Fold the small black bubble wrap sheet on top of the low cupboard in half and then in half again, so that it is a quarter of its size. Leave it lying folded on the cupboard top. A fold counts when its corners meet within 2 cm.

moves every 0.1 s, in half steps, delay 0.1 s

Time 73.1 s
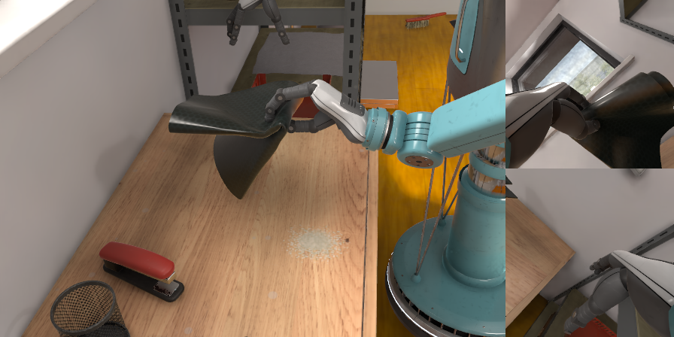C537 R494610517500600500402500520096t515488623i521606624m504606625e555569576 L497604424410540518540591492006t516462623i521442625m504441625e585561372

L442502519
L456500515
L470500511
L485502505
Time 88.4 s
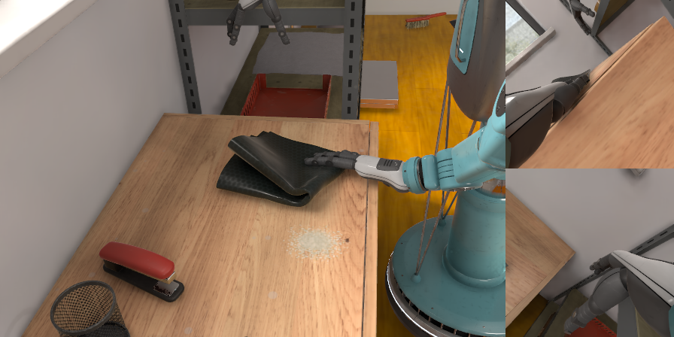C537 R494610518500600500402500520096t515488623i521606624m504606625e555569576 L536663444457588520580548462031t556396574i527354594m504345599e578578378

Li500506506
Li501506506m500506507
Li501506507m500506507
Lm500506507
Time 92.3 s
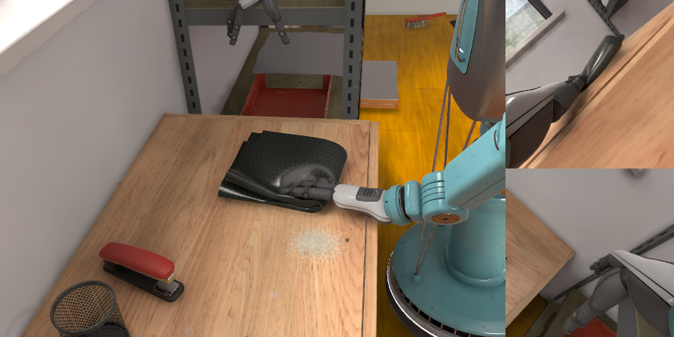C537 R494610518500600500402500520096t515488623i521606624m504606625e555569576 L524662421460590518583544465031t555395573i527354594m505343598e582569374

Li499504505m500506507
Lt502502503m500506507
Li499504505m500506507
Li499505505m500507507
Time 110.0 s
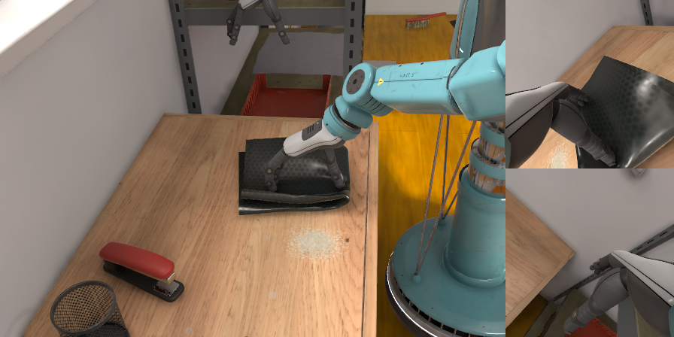C537 R494610517500600500402500520096t515488623i521606624m504606625e555569576 L513644432501600500599499489096t515513623i521394624m504393625e576565375

L500504500
hold
hold
Lm500501501
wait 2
L515502492500502503500t501499501
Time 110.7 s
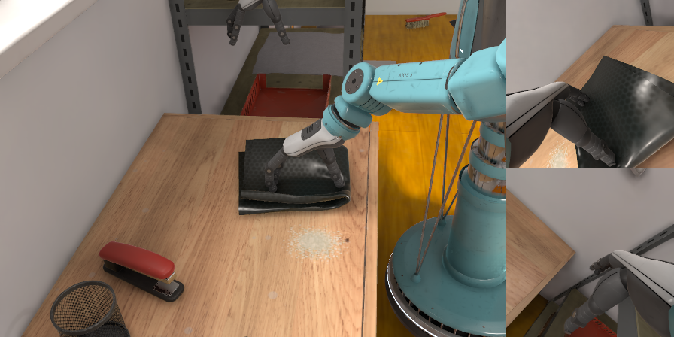C537 R494610517500600500402500520096t515488623i521606624m504606625e555569576 L513644432501600500599499489096t515513623i521394624m504393625e575565376

L528502482500502506500
L542502475500504503500m501502500
L547502472500504500500
L550502469500504500500
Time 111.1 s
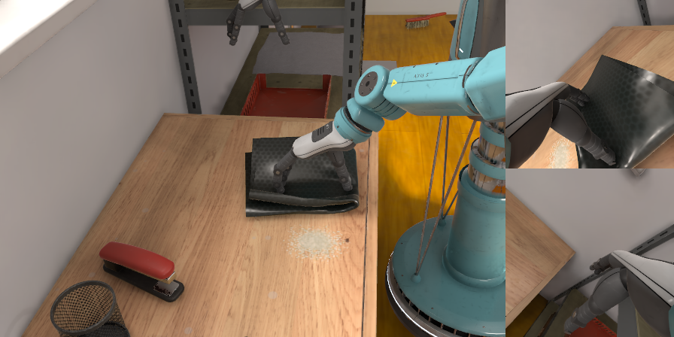C537 R494610517500600500402500520096t515488623i521606624m504606625e555569576 L519644429498600500599502487096t516512623i521394624m504393625e583561372

L550502469500504500500
L550502469500504500500
L550502469500504500500m499501500
L550502472500504500500
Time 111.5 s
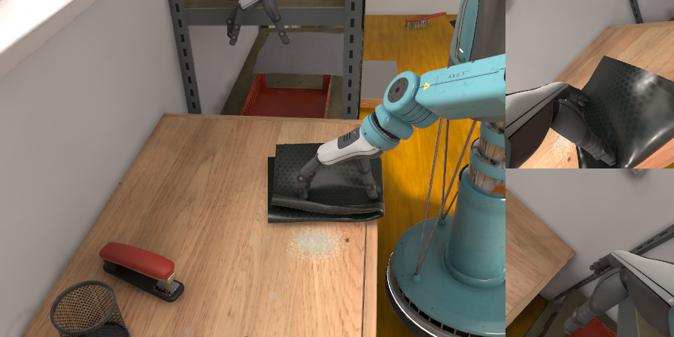C537 R494610517500600500402500520096t515488623i521606624m504606625e555569576 L529644423498600500599502484096t516512623i521394624m505394625e592555370

L547502472500504500500e544476495
L538500477m500501501e541480495
L527500484501502498500m500501501
L515502492
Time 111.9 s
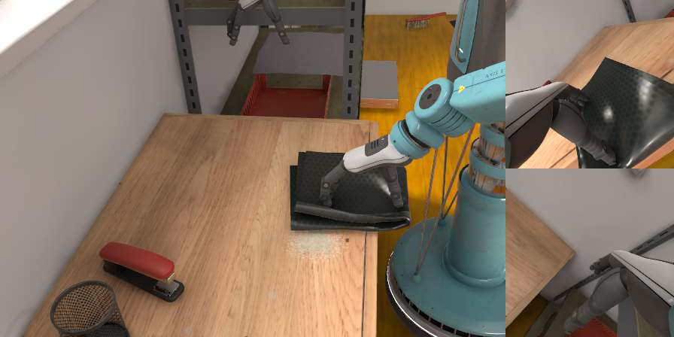C537 R494610517500600500402500520096t515488623i521606624m504606625e555569576 L538644417498600500598502482096t516512623i521394624m504394626e600550369

Lt499500500
L500500500500500500500
L500500500
Lm500501500
hold
L500502500
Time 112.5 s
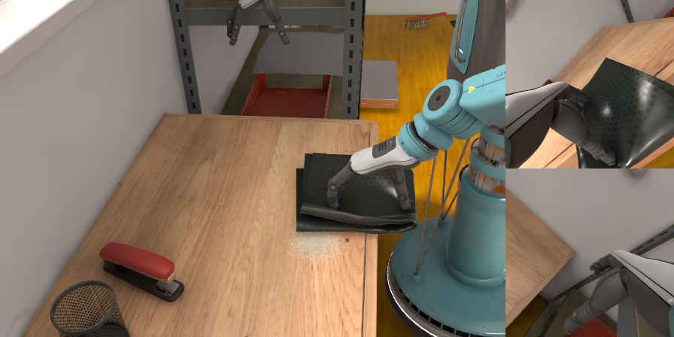C537 R494610517500600500402500520096t515488623i521606624m504606625e555569576 L539644417498600501598502481096t515512623i521394624m504394626e601550369

L500506500500500506500
L501510498502500513500
L503512497504500520500
L504514498505500525500
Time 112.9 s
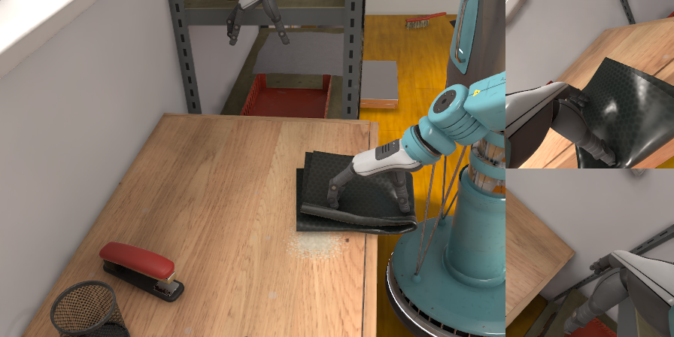C537 R494610517500600500402500520096t515488623i521606624m504606625e555569576 L539645416490599502598511481096t515512623i521394624m504394626e602551369

L504518498504500527500
L504518498505500528500t500501500
L501518498505500528500m500499500e476518500
L500518500506500526500e459518505
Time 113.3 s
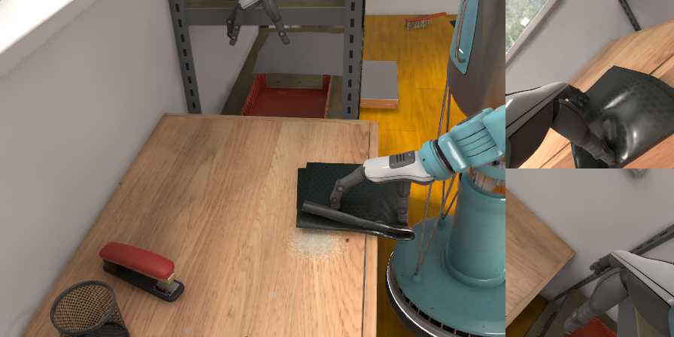C537 R494610518500600500402500520096t515488623i521606624m504606625e555569576 L539648416470595505593531482096t515512623i521394624m504395626e601555369

L499518502506500526500m500498499e449522504
L497518500505500525500t501500500e449528507
L496516502505500522500
L496512502504500520500
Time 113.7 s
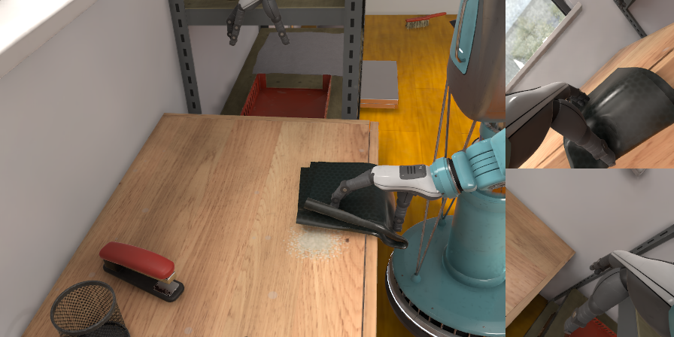C537 R494610517500600500402500520096t515488623i521606624m504606625e555569576 L538651417453588509586548484096t516513623i521394624m504393625e591560370

L497508500503500515500
L497506500501500508500
Lt499499501m500501501
hold
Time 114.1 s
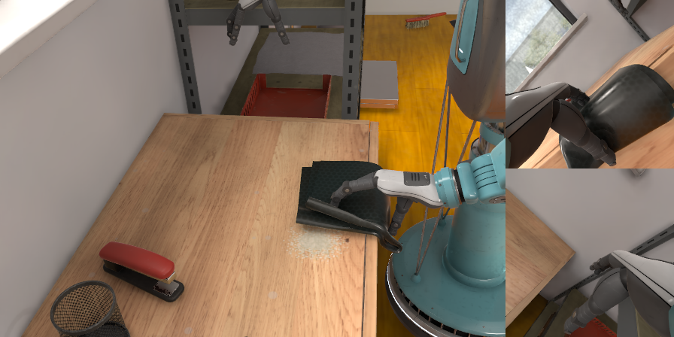C537 R494610517500600500402500520096t515488623i521606624m504606625e555569576 L537652417447584510583554484096t516513623i521394624m504393625e588564371

L500502500
L500502500502500501500t500498501
hold
hold
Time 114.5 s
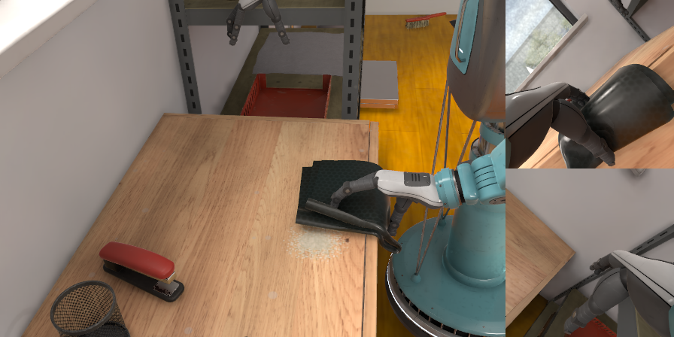C537 R494610517500600500402500520096t515488623i521606624m504606625e555569576 L537652417446584511582555484096t515512623i521394624m504393625e587564371

L500498500497500492500
L501492498496500483500m500502501
L501488498497500476500i500501501
Re500500500 L503484500495500472500e536462491
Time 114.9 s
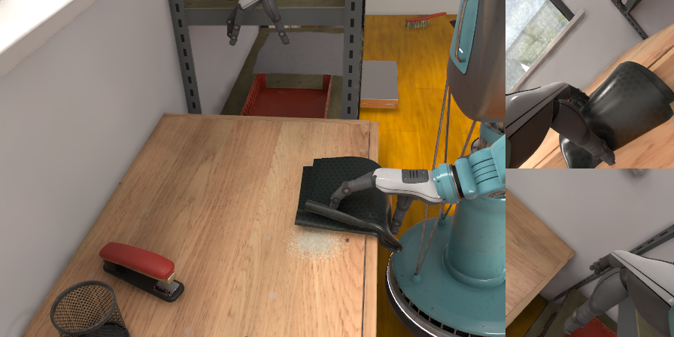C537 R494610517500600500402500520096t515488623i521606624m504606625e555569576 L538651417455589509587546483096t515512623i521393624m504393626e592560370

L503484500495500469500
L500484500493500468500
L497482500495500469500m499503500
L497482500495500469500t500501500
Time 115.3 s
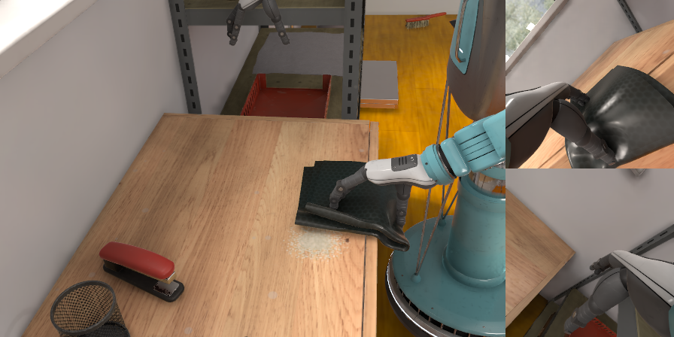C537 R494610517500600500402500520096t515488623i521606624m504606625e555569576 L539648416476597504595525482096t515512623i521394624m504393626e598552369

L497486500495500472500
L496488502495500475500
L497490500497500479500
L499492502497500482500m501501500
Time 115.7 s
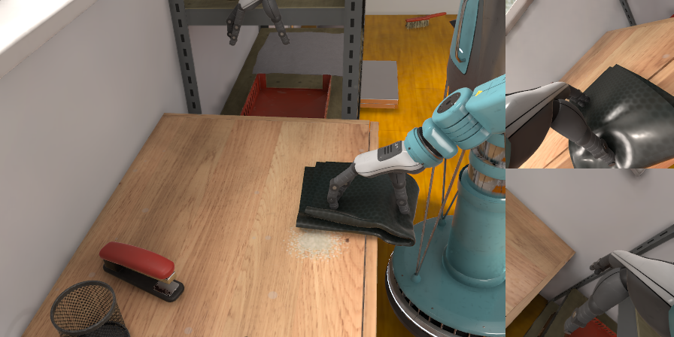C537 R494610517500600500402500520096t515488623i521606624m504606625e555569576 L539644417495600501598505481096t515513623i521394624m503395625e599549369

L500496500
Lm501500500
hold
hold
hold
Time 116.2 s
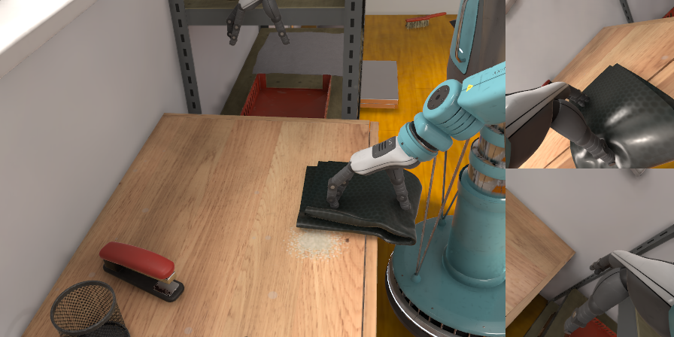C537 R494610517500600500402500520096t515488623i521606624m504606625e555569576 L539644417498600500598502481096t515512623i521394624m504395625e598548370

L483500504500498497500
L464498509500498494500m500499500
L448498511498498493500
L443498512498498493500
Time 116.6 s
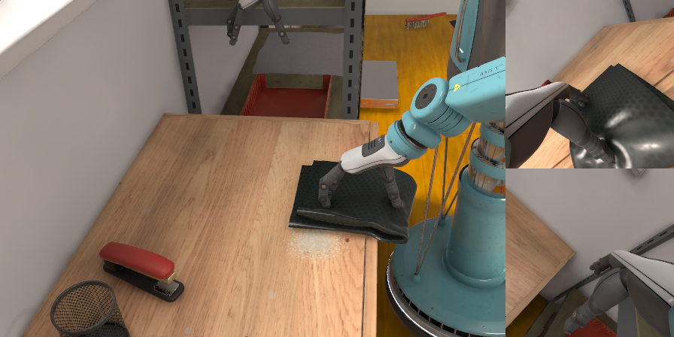C537 R494610517500600500402500520096t515488623i521606624m504606625e555569576 L532644418501600500598499482096t515512623i521394624m504394625e594551370

L443498514500498494500
L443498514500500494500
L442498516500500494500
L442498519498498496500
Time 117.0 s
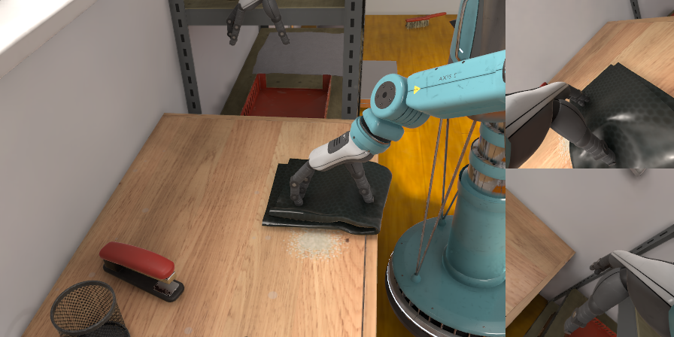C537 R494610517500600500402500520096t515488623i521606624m504606625e555569576 L520643421505600499598495482096t515513623i521394624m504394625e586558371

L445498521500496497500m500499500
L448498527500498497500
L450498531500498497500
L453500531500498497500
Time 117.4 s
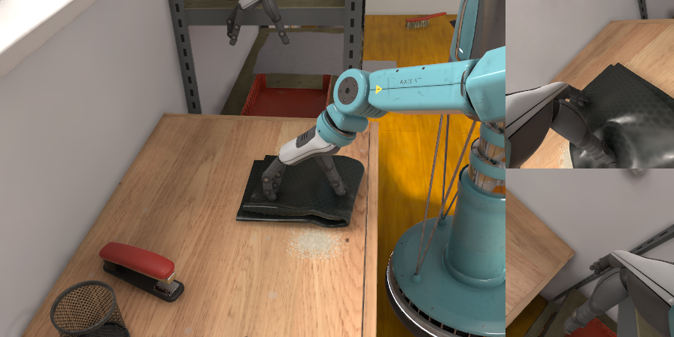C537 R494610517500600500402500520096t515488623i521606624m504606625e555569576 L508643427508600499598492485096t515512623i521394624m504393625e577565375

L459500526500498497500
L469500521
L484500513
hold
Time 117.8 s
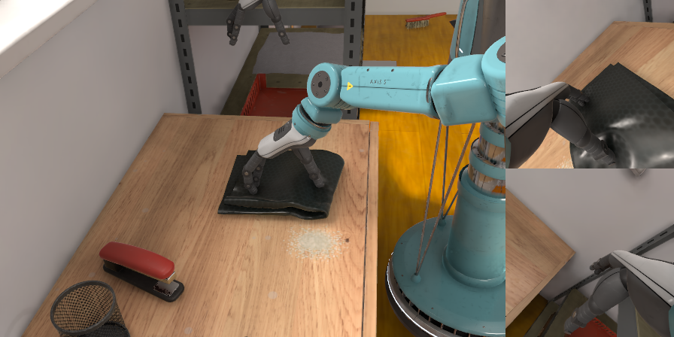C537 R494610517500600500402500520096t515488623i521606624m504606625e555569576 L503642431509600499598491485096t515512623i521394624m504393625e572570378

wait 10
Lm499500500
hold
hold
Lm500501500
hold
hold
hold
hold
Lm501500500
hold
hold
hold
hold
hold
hold
hold
hold
hold
Lm500501500
hold
Lm499500500
L500496500
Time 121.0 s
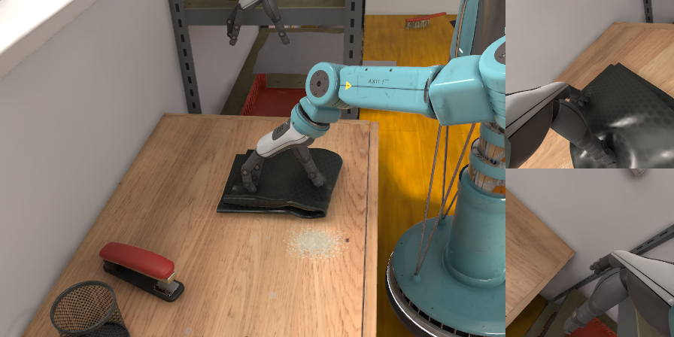C537 R494610517500600500402500520096t515488623i521606624m504606625e555569576 L503642431509600499599491485096t515513623i521394624m504394625e572570378

L500486500499500502500
L501472498500500503500
L503460497500500506500
L505454497502500507500m501500500
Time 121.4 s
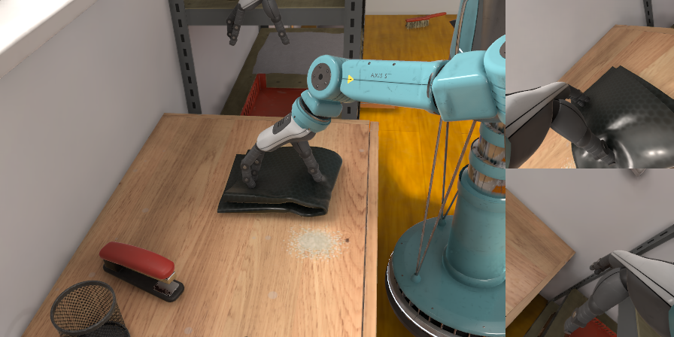C537 R494610517500600500402500520096t515488623i521606624m504606625e555569576 L503637431506600499599493485096t515512623i521394624m504394625e573567377

L512452495502500507500
L516456493502500507500
L515464492500500506500
L511476493500500506500
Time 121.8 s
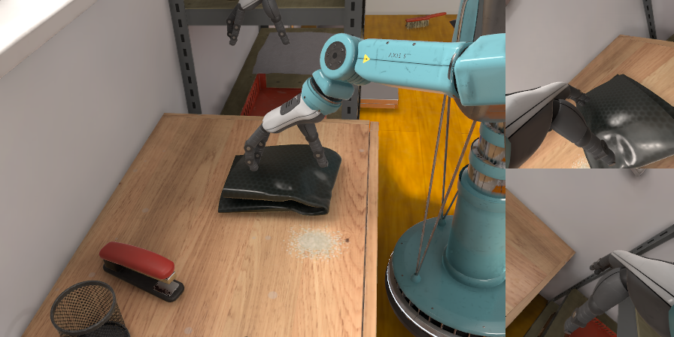C537 R494610517500600500402500520096t515488623i521606624m504606625e555569576 L506628429501600500599499485096t515513623i521394624m504394625e578562374

L505490497
L503498500
hold
hold
L513500503500504500500
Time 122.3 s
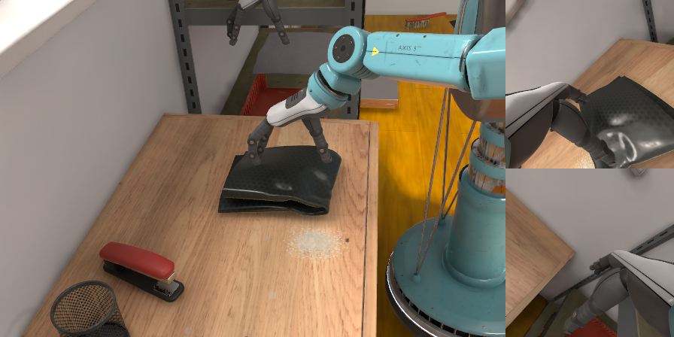C537 R494610517500600500402500520096t515488623i521606624m504606625e555569576 L506627429500600500599500485096t515512623i521394624m504394625e580561373

L526500509500512500500
L545502515500520500500
L557506520500526500500
L566508522500530500500
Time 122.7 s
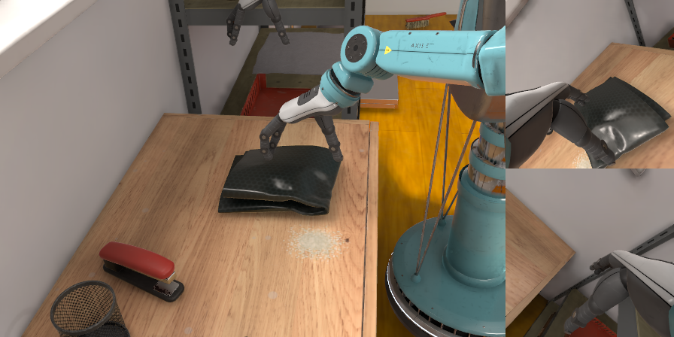C537 R494610517500600500402500520096t515488623i521606624m504606625e555569576 L515627432500600500596500473096t515512623i521394624m504394625e584558372

L568510522501532498500
L570516520501532498500
L565520519500532500500
L559532517500530500500
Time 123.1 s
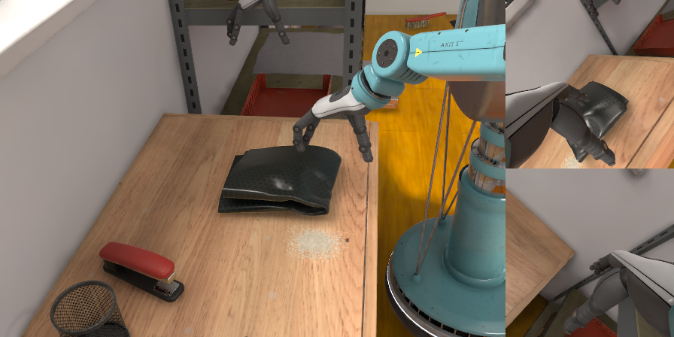C537 R494610517500600500402500520096t515488623i521606624m504606625e555569576 L529630436500600500587500451096t515512623i521394624m504394625e590553370

L548542515498526499500
L529548509
L509550505501506498500
L496542502
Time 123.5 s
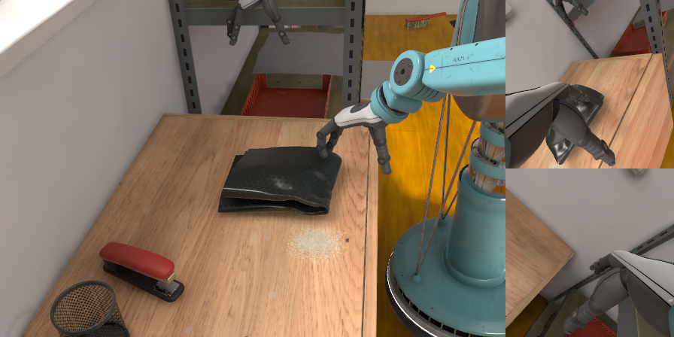C537 R494610517500600500402500520096t515488623i521606624m504606625e555569576 L536640438500600500580500441096t515512623i521394624m504394625e589555371

L493528502
L494514500
L498506499
hold
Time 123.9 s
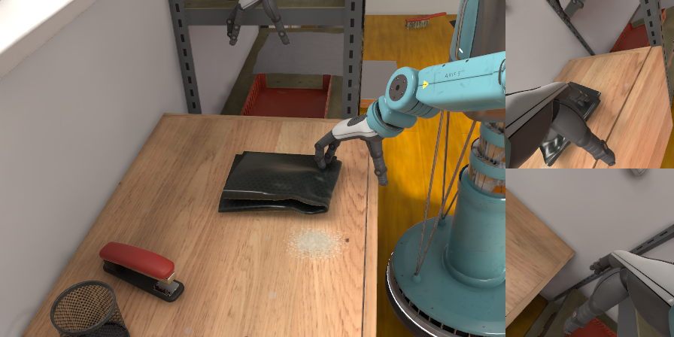C537 R494610517500600500402500520096t515488623i521606624m504606625e555569576 L535644438500600500580500440096t515512623i521394624m505394625e587557371

Lm499500500
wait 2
L497486500
L494472500m500500501
L493456496
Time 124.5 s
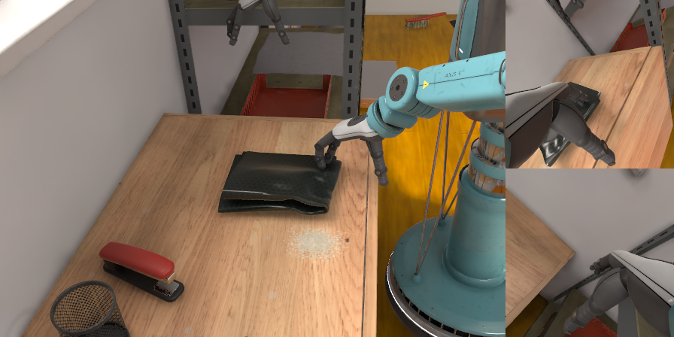C537 R494610517500600500402500520096t515488623i521606624m504606625e555569576 L535642438500600500580500440096t515512623i521394624m504394625e588556371

L492448494
L493450489e525478495
L495458485m500500499
L495468485
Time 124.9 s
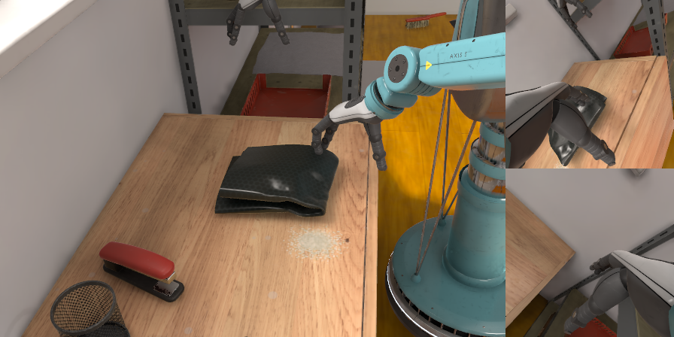C537 R494610517500600500402500520096t515488623i521606624m504606625e555569576 L533632437500600500580500441096t515512623i521394624m504393626e593551370

L496480486
L497490492
hold
hold
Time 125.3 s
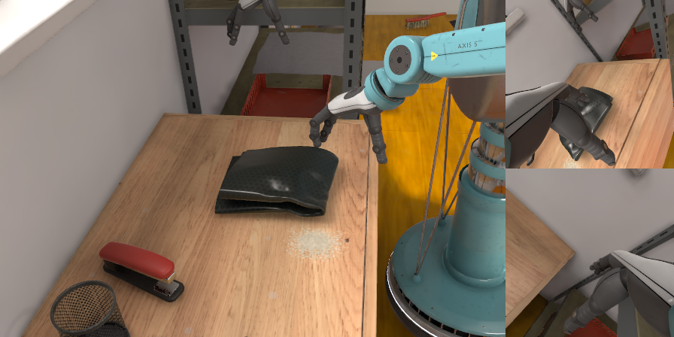C537 R494610517500600500402500520096t515488623i521606624m504606625e555569576 L532628434500600500580500441096t515512623i521394624m504393625e594549370

hold
hold
L495500503500494500500t500496501i500507501m500505500
L488502508500488500500t500491501i500513501m500510500
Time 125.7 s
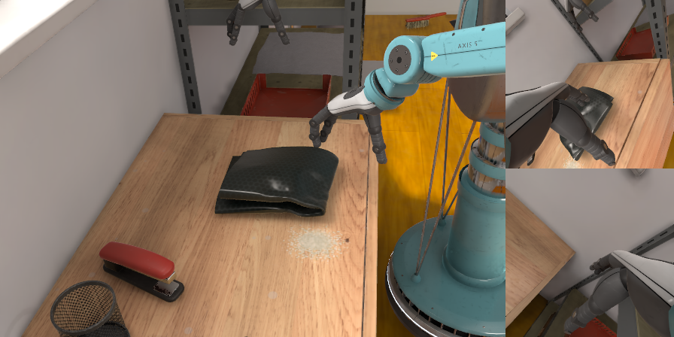C537 R494610517500600500402500520096t515488623i521606624m504606625e555569576 L532628434500600500581500441096t515512623i521395624m504394625e594550370

L481502513500482500500t500488501i500514500m500513500
L479504516500478500500t500487501i500505500m500512501
L479504516500478500500t500494500i500504500m500506500
L480506517500478500500t500495500m500504500
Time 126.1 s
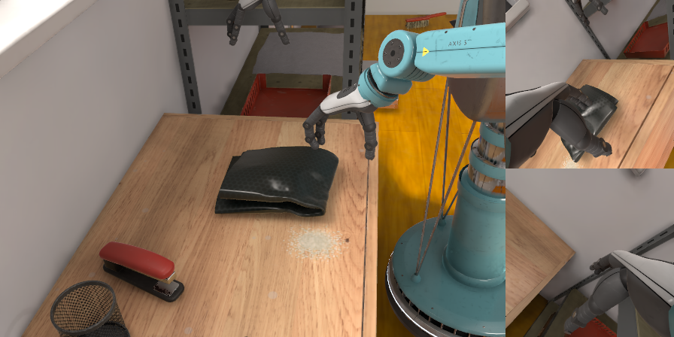C537 R494610517500600500402500520096t515488623i521606624m504606625e555569576 L528629437500600500588500452076t515499625i521408625m504408625e589554371

L481508516499478502500t500497500i500505500m500501500
L483510517499478502500t500499500i500501500m500502500
L486512517500478500500m500501500
L489514517500478500500
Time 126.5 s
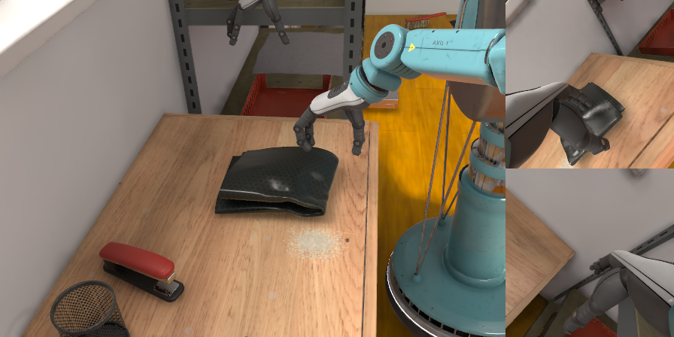C537 R494610517500600500402500520096t515488623i521606624m504606625e555569576 L524630441500600500594500467070t515496624i521412625m504410625e582560373

L491520516500478503500
L493528515500480506500
L495538512500484506500
L496546507500490503500
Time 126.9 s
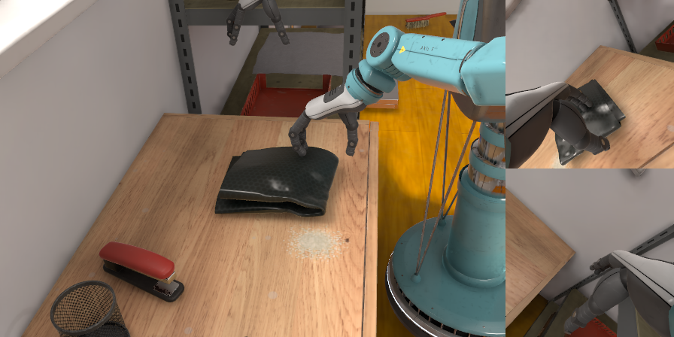C537 R494610517500600500402500520096t515488623i521606624m504606625e555569576 L523635444498600500598502482070t515496624i521411625m504410625e577567375

L497544503502494501500
L499534502
L500518500
L500506500
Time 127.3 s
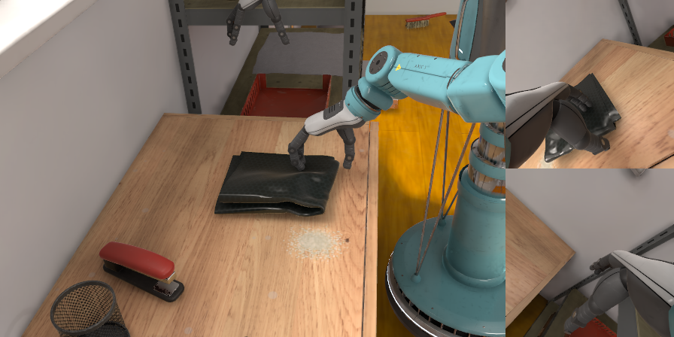C537 R494610517500600500402500520096t515488623i521606624m504606625e555569576 L522643445497600501599503486070t515496624i521411625m504411625e575571377

hold
hold
L509500484
L517500465
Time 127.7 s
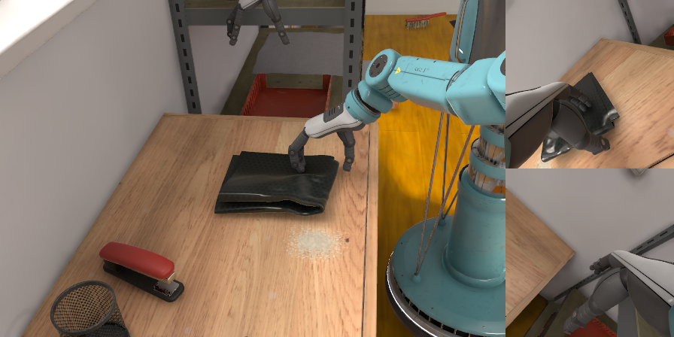C537 R494610517500600500402500520096t515488623i521606624m504606625e555569576 L523644443497600501599503486070t515496624i521411625m504411625e576570376

L524500450
L531502445500498500500m501500500
L538502443
L542502444499496502500
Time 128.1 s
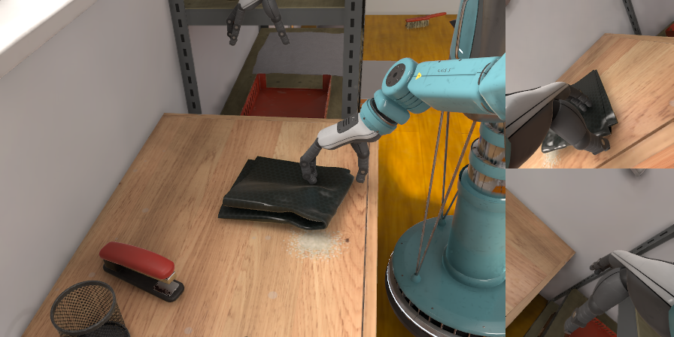C537 R494610517500600500402500520096t515488623i521606624m504606625e555569576 L529644432497600501599504487070t515496624i521411625m505410625e585561372

L545502447500496503500
L548504449500496506500
L549506452501496511500m499500500
L549508458501496517500
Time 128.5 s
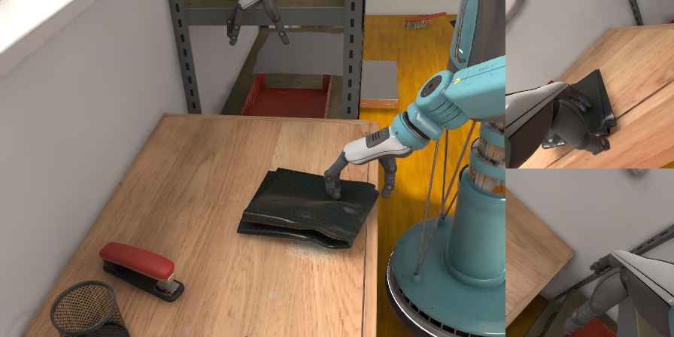C537 R494610517500600500402500520096t515488623i521606624m504606625e555569576 L539644422491600501599509490070t515496624i521411625m505410625e593550370

L540512471502496525500
L529514485503498534500
L516516493503500537500m500501501
L510516498504502535500
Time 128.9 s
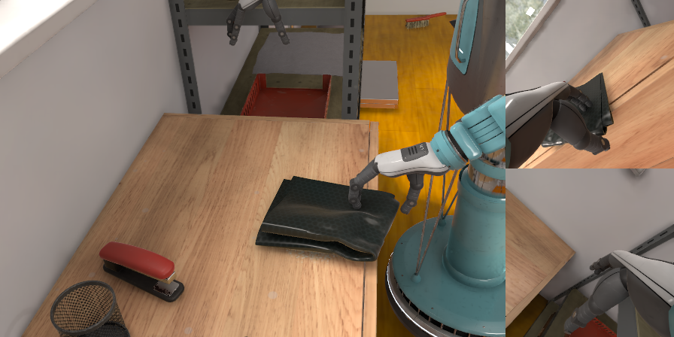C537 R494610517500600500402500520096t515488623i521606624m504606625e555569576 L545647417470595502595530492071t515496624i521411625m504410625e594552370

L504514501503502534500
L503512503502500531500m500501500
L500510503502500525500
L499508502503500518500
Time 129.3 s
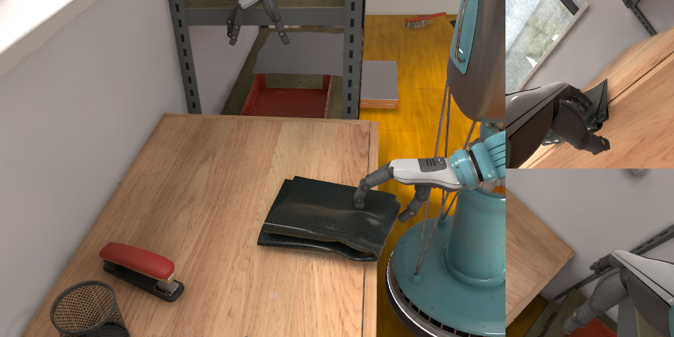C537 R494610517500600500402500520096t515488623i521606624m504606625e555569576 L545649417448585505585552492070t515496624i521411625m504411626e590562371

hold
L500502500500500503500m500501499
hold
hold
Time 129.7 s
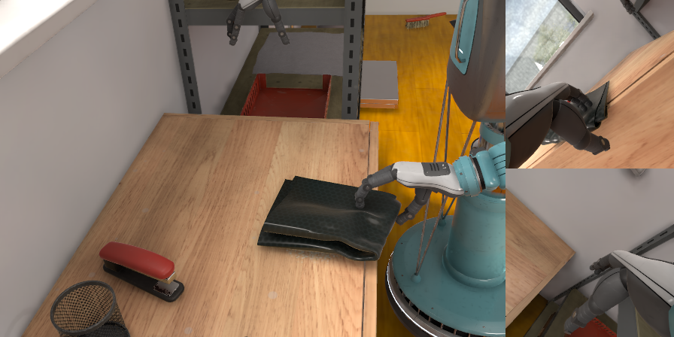C537 R494610517500600500402500520096t515488623i521606624m504606625e555569576 L544649418446584505583555492070t515496624i521411625m504411625e589564371

hold
L497498500500500497500t500496500i500505500m500505500
L494494500498500496500t500490500i500510500m500510500
L494494500500500494500t500488500i500512500m500512500
L494494500500500494500t500489500i500512500m500512500
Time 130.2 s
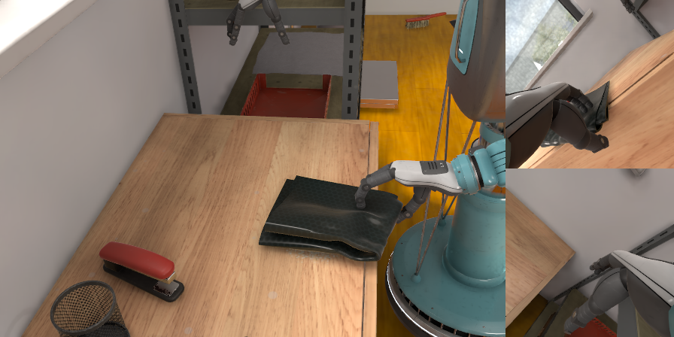C537 R494610517500600500402500520096t515488623i521606624m504606625e555569576 L544648418448585505585552492051t515487625i521420625m504421625e590563371

L494494500499500492500t500490500i500512500m500512500
L494494500499500489500t500490500i500512500m500512500
L493496499499500489500t500490500i500506500m500505500
L493496499499500486500t500497500i500506500m500506500
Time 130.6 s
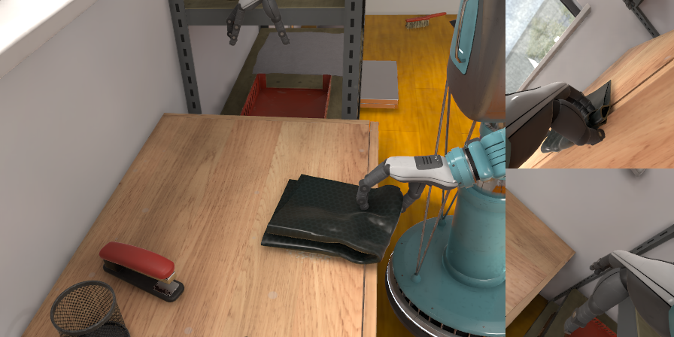C537 R494610518500600500402500520096t515488623i521606624m504606625e555569576 L542647418453588504588547492033t515477625i521430626m504430626e591559370

L494494500498500480500t500496500
L492492501497500476500t500497499i500505499m500503499
L492494501496500473500t500489498i500508498m500504499e524474497
L492492501498500472500t501484496i499512497m500506498
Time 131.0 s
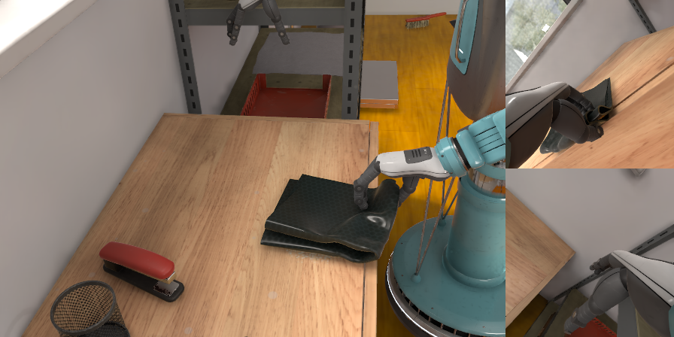C537 R494610517500600500402500520096t515488623i521606624m504606625e555569576 L541646418468595502594533491024t516473624i521435625m504433625e594553370

L490492499499500470500t501486496
L490492499498500469500t501491498m500504499
L489494501498500469500t500498500i500503499
L489494501498500469500t500501501i500502500m500501501
